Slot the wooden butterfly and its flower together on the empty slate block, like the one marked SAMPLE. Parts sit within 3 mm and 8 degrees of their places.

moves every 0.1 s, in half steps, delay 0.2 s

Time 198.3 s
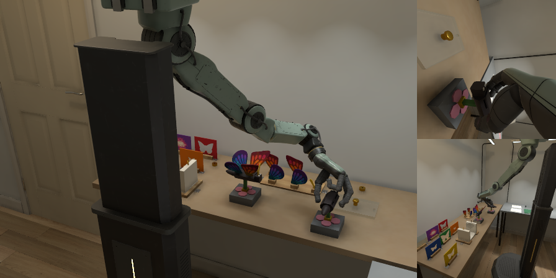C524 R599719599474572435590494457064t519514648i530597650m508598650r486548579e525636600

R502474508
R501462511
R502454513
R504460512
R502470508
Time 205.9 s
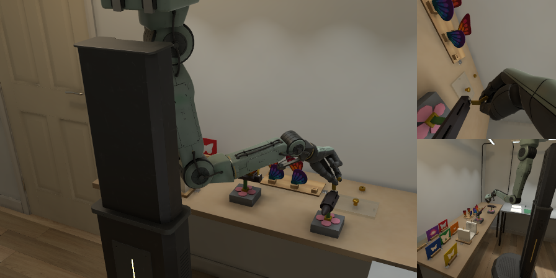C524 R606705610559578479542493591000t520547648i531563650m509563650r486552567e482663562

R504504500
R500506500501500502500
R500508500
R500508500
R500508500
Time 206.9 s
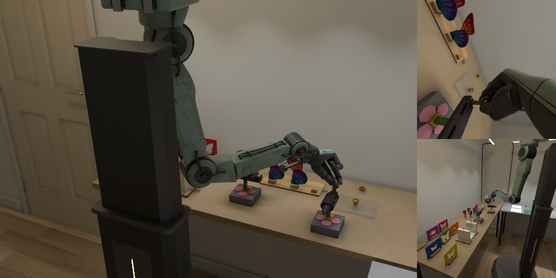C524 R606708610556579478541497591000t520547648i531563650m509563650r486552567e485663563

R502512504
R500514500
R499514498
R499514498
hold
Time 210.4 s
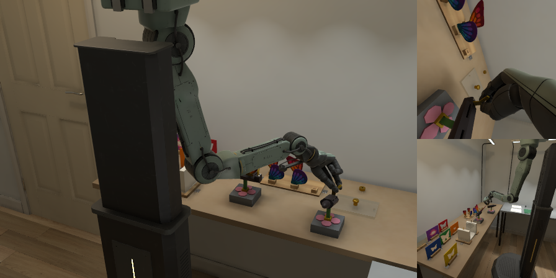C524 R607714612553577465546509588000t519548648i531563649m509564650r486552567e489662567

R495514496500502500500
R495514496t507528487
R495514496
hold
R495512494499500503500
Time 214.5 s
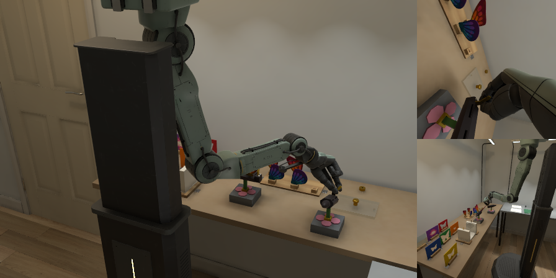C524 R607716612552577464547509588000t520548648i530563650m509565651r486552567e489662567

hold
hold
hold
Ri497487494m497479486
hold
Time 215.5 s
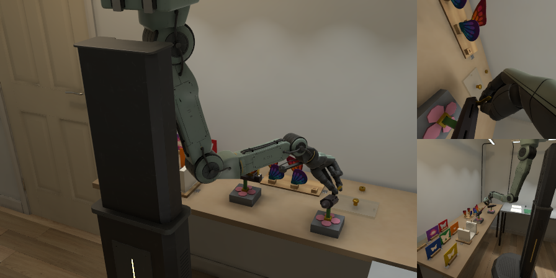C524 R607716612552577464547510588000t519548648i532562650m507565650r486552567e489662567

hold
hold
hold
hold
hold
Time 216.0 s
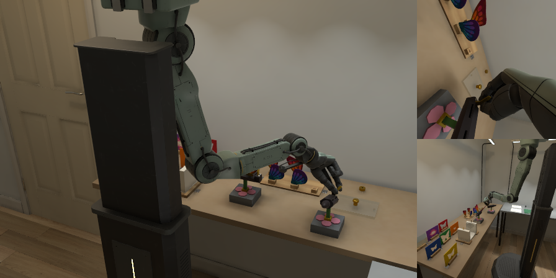C524 R607716612552577464547509588000t520548648i532562650m508565650r486552567e489662567

hold
hold
hold
hold
hold
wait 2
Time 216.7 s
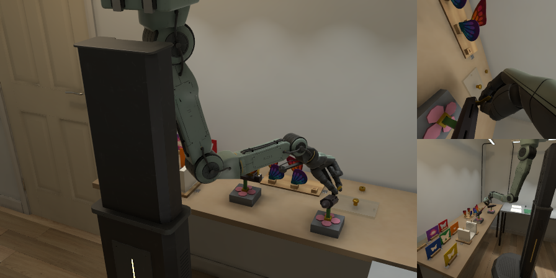C524 R607716612552577464547509588000t520548648i532562650m508565650r486552567e489662567

hold
hold
hold
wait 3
Rt510528488m498480488
hold
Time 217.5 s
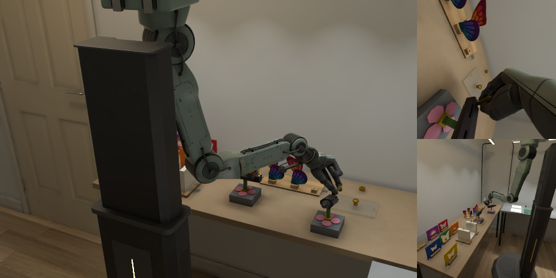C524 R607716612552577464547510588000t520548648i532562650m508565650r486552567e489662567

hold
hold
hold
hold
hold
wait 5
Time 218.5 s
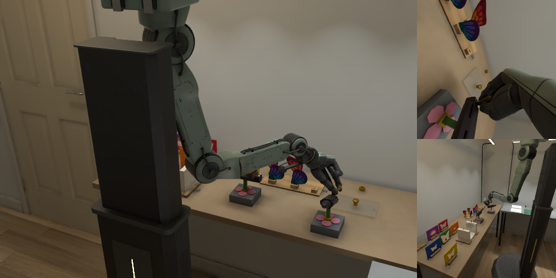C524 R607716612552577464547510588000t520547648i532562650m508564650r486552567e489662567

hold
hold
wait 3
R498502496502500499500
hold
R496498497504498498500
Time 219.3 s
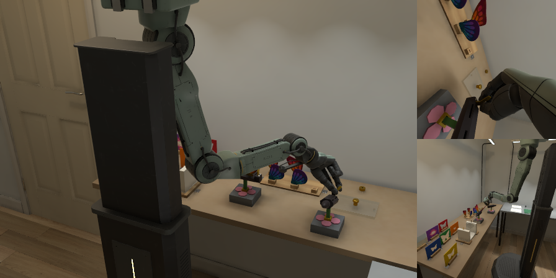C524 R607716612552577464547509588000t520547648i532562650m508564650r486552567e489662567

R496496497504498498500
R498494496504498495500
R498494496504496495500
R499492498504496495500
R499492498504496495500
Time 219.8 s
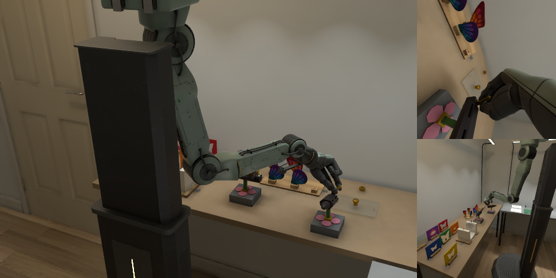C524 R606715611555577468544505590000t521547648i532562650m508564650r486552567e487663565

R498492496504496495500
R498492496504498495500
R499492498504498495500
R499494498504498495500
R499496498504498498500i495487494m498483490
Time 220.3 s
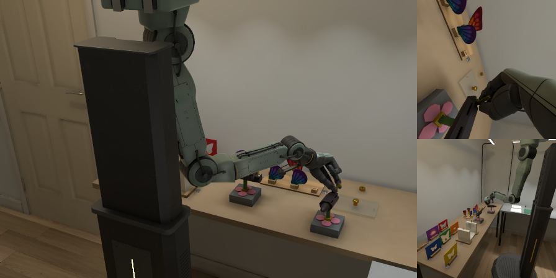C524 R606713611559576472542501591000t523547648i532563650m508562649r486552567e485663564

R499496498502498499500
hold
R500498500501500497500
Rt505529487i497486494m498484490
hold
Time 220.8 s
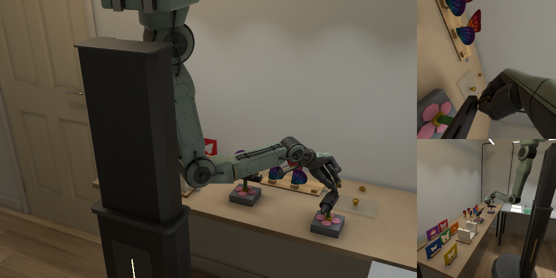C524 R606712610561575475540498592000t524547648i530563650m509561649r486552567e483663563

hold
Rt504529487m500486492
hold
Rt503529487m501488493
Rt503529487m504490494
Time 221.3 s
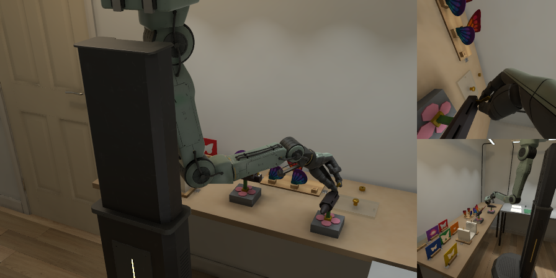C524 R606712611561575475540498592000t524547648i531563650m504561648r486552567e483663563

hold
Rt501522491i497489496m501491495
Rt500507498i499496499m498496498
Rt500499500i500500499m497499500
Ri500500499m499500500
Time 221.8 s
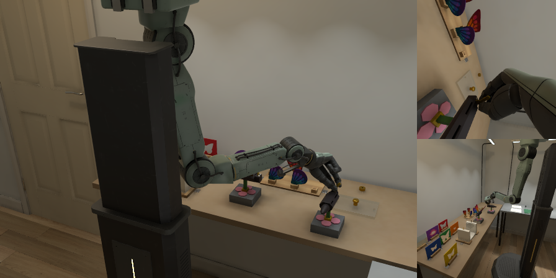C524 R606711611561575475540498592000t523547648i531564650m507562649r486552567e483663563

Rt500500499i500501500m498500500
Rt500500499i500501500m498501499
Rt500498500i500503500m498503499
Rt499494500i500508500m500509500r500498503
Rt498491500i500510500m501511501r500497507
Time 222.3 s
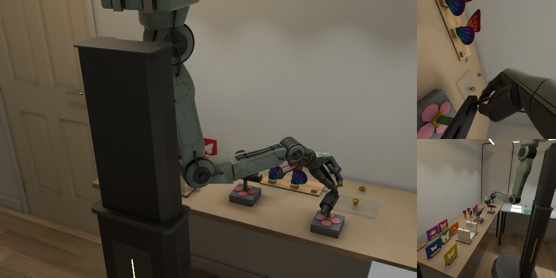C524 R606711611561575475540498592002t523544648i531566650m503564648r486552567e483663563

Rt497494500m503509501r500497508
Rr500498508
Rm503502500r500499506
R500498500
R496486502
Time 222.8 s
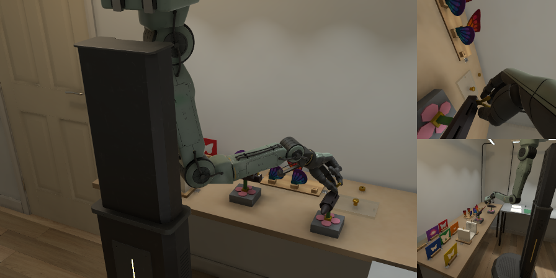C524 R606712611561575475540498592020t520536648i531576650m506575649r486548578e483663563

R490470503r500500501
R487458505
R483450511
R480450531501498502500
R476456553m501500500
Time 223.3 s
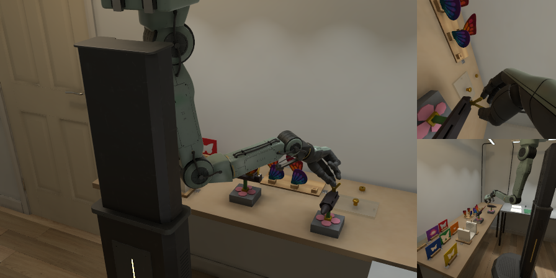C524 R603703612561575475540497592020t520536648i531576650m507576649r486548580e481664562

R470470581502496504500
R465486603503494505500
R465498615505496509500
R465508615506498512500
R465514615508500512500
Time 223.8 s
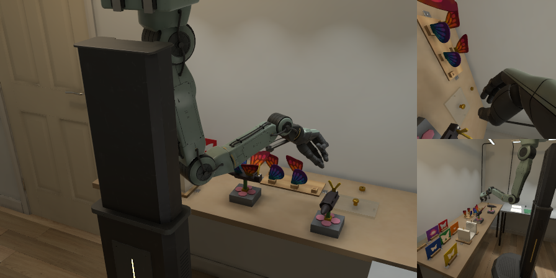C524 R596696632559577478537497593020t520536648i531576650m508575649r486548580e483663566

R464520613509500513500
R465526612509502513500
R465530610510504515500
R467536607511504512500
R470540599510504511500
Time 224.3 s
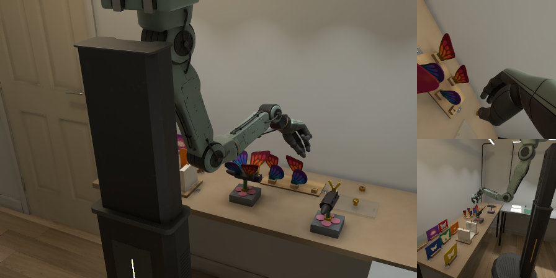C524 R585702664549585483539496592020t520536648i531576650m508575649r486548580e490660579

R477540582507502510500
R484538560506502508500
R494540532
R503540510
R507538501
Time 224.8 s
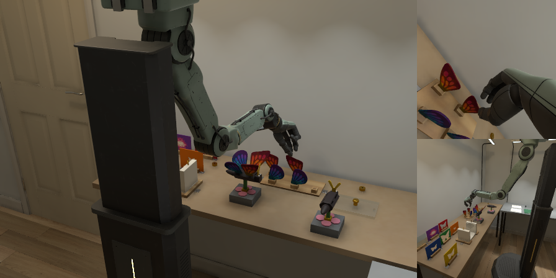C524 R578714686541590486543494590020t520536648i531576650m508575649r486548580e496653595

R508538498
R508534498
R505526497
R502514499
hold
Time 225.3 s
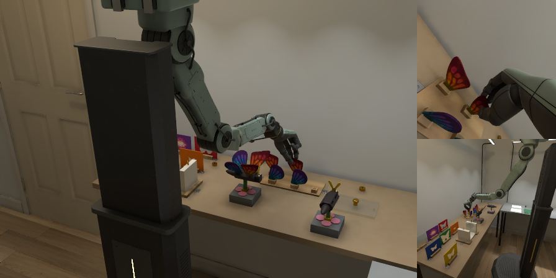C524 R580723687541590487543494590020t520536648i531576650m508575649r486548580e498652597

hold
Ri499498500m500499500
Rt500504500i499495500m500496500
hold
Ri500495500m500496500
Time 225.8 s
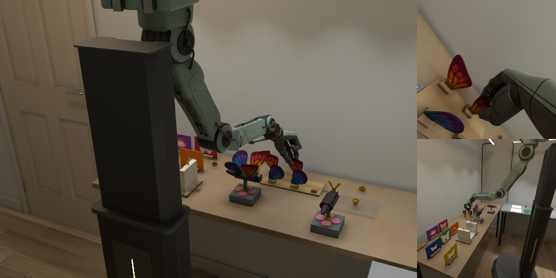C524 R580724687541590487543493590018t520537648i531574650m508574649r486548580e498652597

Rt499503500i500495500m500496500
Rt499503500i500495500m500496500
Rt500503500i500495500m500496500
Rt500504500i500495500m500496500
Ri500495500m500496501
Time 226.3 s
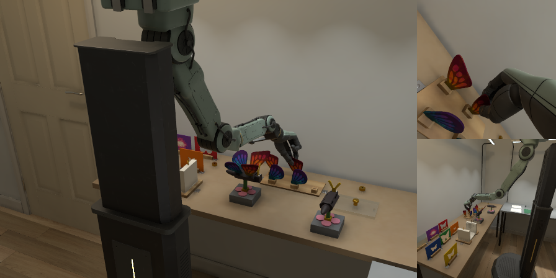C524 R580724687541590487543493590007t519542648i530567650m508568649r486548580e498652597

Rt500504500i500499499m500496500
Rt500502500i500500499m500496500
Rt501509497i499494497m499496497r500500499
Rt502518493i497488496m499492495r500500496
Rt503526489i496484494m498489493
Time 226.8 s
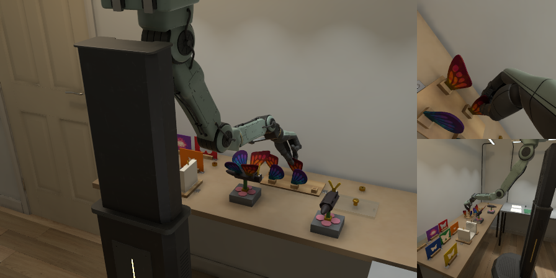C524 R580724687541590487543493590000t520545649i531564650m508564650r486548580e498652597

R500498500m499489494r500500496
R500486500m499489494r500500497
R502474499r500500497
R499466498r500501497
R501460497499502498500r500501497
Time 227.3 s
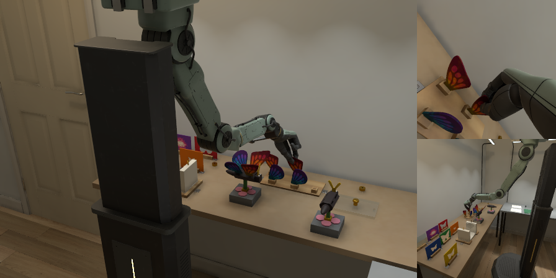C524 R580721687541590487543493590000t519547648i530563650m508563649r486548574e498652596

R505448493501506493500
R510438484500514487500r500501497
R510434463501526479500
R511430447501538472500
R506432429501548470500r500501498
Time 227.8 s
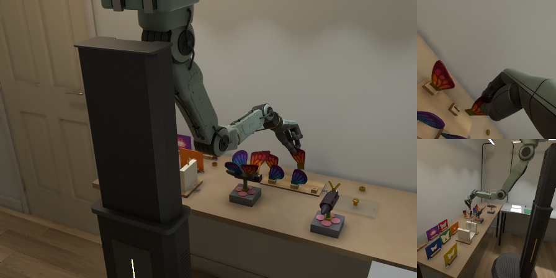C524 R582706682548586483552488585000t519547648i530562650m508563649r486550569e494655593

R504438415501554475500
R500450403502560481500
R499460397502562490500
R499470397503564496500
R499478402504564500500
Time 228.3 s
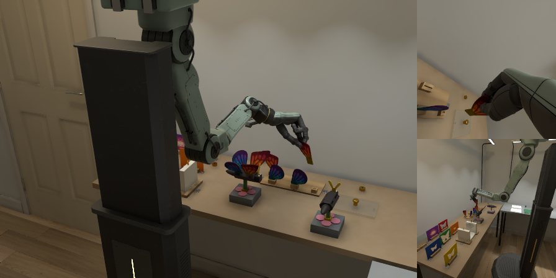C524 R583691660550578462580474554000t519547648i530562650m508563649r486551567e488658588

R501486410504564500500
R504494415502564495500
R508504424499562485500
R512512435499558476500
R514518448499548467500
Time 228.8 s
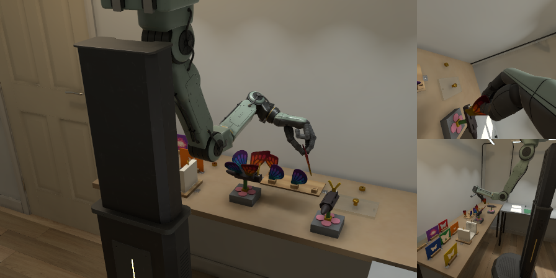C524 R583687632523579443594467493000t519547648i530562650m508563649r486551567e492656591

R517522458496540462500
R519528468496530466500
R522532477498518474500
R520532483498510483500
R514526488
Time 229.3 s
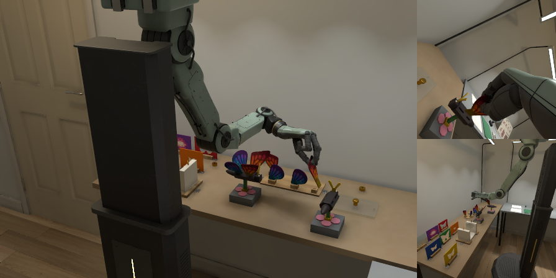C524 R588694621526571434573441465000t519547648i530562650m508563649r486551567e499651598

R509514495502500499500
hold
R500500500
hold
hold
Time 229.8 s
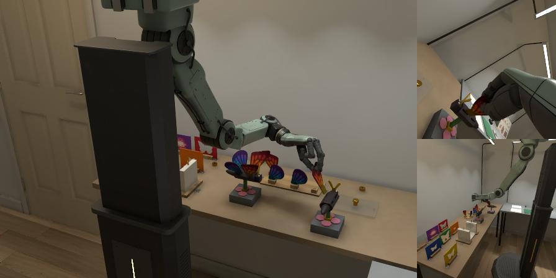C524 R590697619527570434570439464000t519547648i530562650m508563649r486551567e501650599

R499500498503496501500
R500500496507494501500
hold
R501502497503498501500
R504506498
R507506496
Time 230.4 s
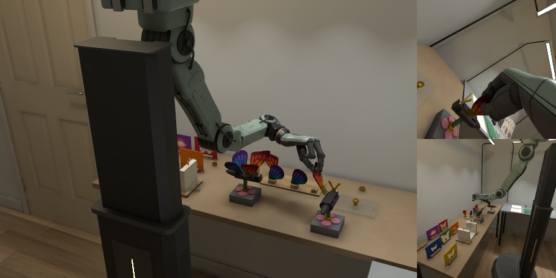C524 R590697619528572437572441464000t519547648i530562650m508563649r486551567e499652596

R507504496
R507504496
R507504496500498504500
R510504497498496510500
R512506496497496511500t503525489m499490495r500501500
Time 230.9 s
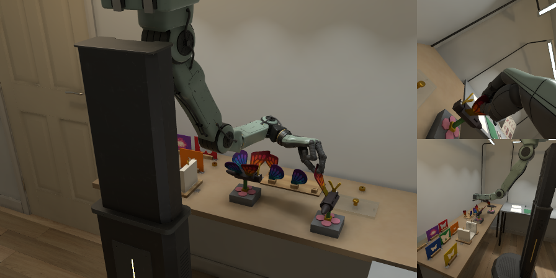C524 R592699618528573437572441464000t519547648i530562650m508563649r486551567e500652596

R513508495497496511500
R511514495
R509520491
R509524486
R510526484t505524490m499488494
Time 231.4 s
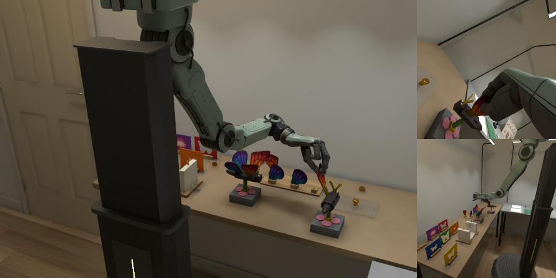C524 R594699618525573437578446467000t518547647i530563650m508563649r486552567e501651596

R508526485
hold
R500502500
hold
hold
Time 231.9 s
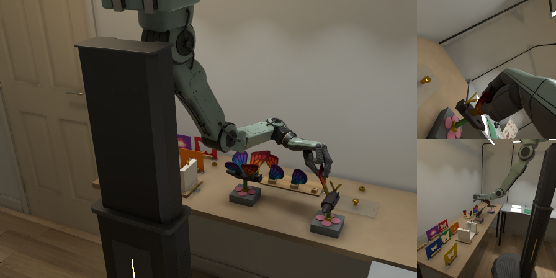C524 R595702616524573437578446467000t518548647i530563650m507564649r486552567e502651596

R499502498501500497500
R498502496504502494500
R496500497504504491500
R496500497502504490500
R496500497502504490500t504523490
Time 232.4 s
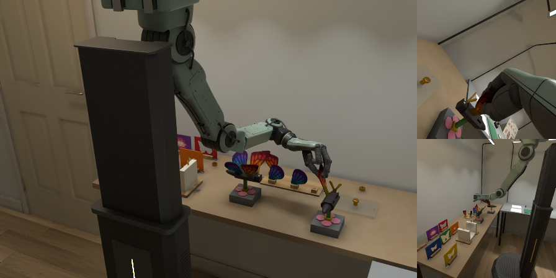C524 R595702616525574437576445466000t518548647i530563650m507564649r486552567e502651596

R498498496503504492500
hold
hold
R500500500
R502502499
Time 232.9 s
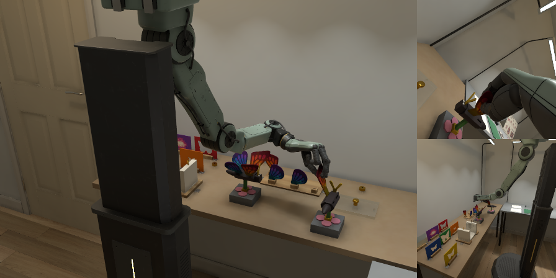C524 R594702616529573438571440463000t518548647i530563650m507564649r486552567e501651596

R503504501
R503504501498500501500
R502506499
hold
R503506496
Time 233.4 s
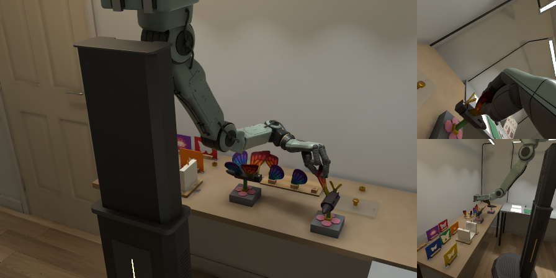C524 R595702616529573437571440463000t518548647i530563650m507564649r486552567e502651597

R503508496498500501500
Rt503523491
hold
hold
hold
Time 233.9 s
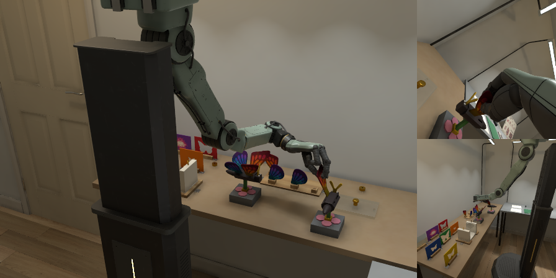C524 R595703616529572437571440464000t518548647i530563650m507564649r486552567e503650598

hold
R501502497503498501500
R499502498503496501500
R499500498
R499498498503496501500
hold
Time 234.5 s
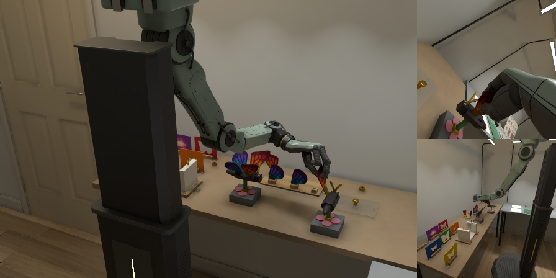C524 R595703616529573438572441464000t518548647i530563650m507564649r486552567e501651596

R498498501502496499500
R498498501502494499500
R497498499503492501500
R497500499
R499502498500496500500
